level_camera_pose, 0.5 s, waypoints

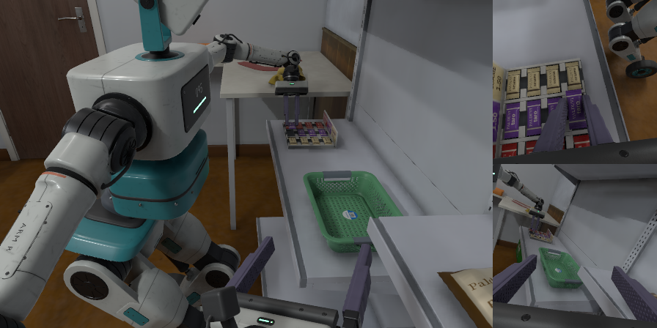R 90 338 346, 45 7 89, 87 -27 -41, 128. L 179 529 1260, 0 84 -55, -100 0 0, 27. Base. Camera 589, 0 50 87, 100 1 0
R523585337545507589587473459128 L545632565500584445400500500027 B500500500

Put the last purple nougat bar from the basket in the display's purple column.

R523585337545507589587473458128 L545635565499584445400499500022
